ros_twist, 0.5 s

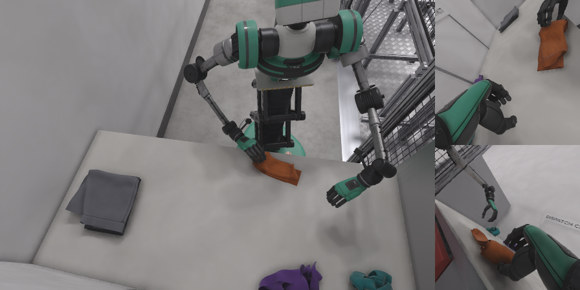R 388 -164 874, 66 46 -59, 49 33 81, 42, tips 15 19 124, 21 77 125, 4 76 125, -13 74 122, -28 75 109. L 618 114 930, 12 -3 -99, -23 97 -6, 34, tips 15 -22 124, 21 -71 125, 4 -71 125, -13 -72 122, -28 -74 109. Base. Camera 908 -317 1950, -49 -4 -87, 5 100 -8

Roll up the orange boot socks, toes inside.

right_twist: {linear: {x: -0.001, y: 0.000, z: 0.008}, angular: {x: 0.00, y: 0.00, z: 0.00}}
right_gripper: {position: 0.041}
right_thumb: {thumb_x: -0.001, thumb_y: 0.002, thumb_z: 0.001}
right_index: {index_x: 0.000, index_y: -0.002, index_z: 0.001}
right_middle: {middle_x: 0.001, middle_y: -0.002, middle_z: 0.000}
right_ring: {ring_x: 0.000, ring_y: 0.000, ring_z: 0.000}
right_little: {little_x: 0.000, little_y: 0.000, little_z: 0.000}
left_twist: {linear: {x: 0.000, y: 0.000, z: 0.000}, angular: {x: 0.00, y: 0.00, z: 0.00}}
left_gripper: {position: 0.034}
left_thumb: {thumb_x: 0.000, thumb_y: 0.000, thumb_z: 0.000}
left_index: {index_x: 0.000, index_y: 0.000, index_z: 0.000}
left_middle: {middle_x: 0.000, middle_y: 0.000, middle_z: 0.000}
left_ring: {ring_x: 0.000, ring_y: 0.000, ring_z: 0.000}
left_little: {little_x: 0.000, little_y: 0.000, little_z: 0.000}
cmd_vel: {linear: {x: 0.000, y: 0.000}, angular: {z: 0.000}}
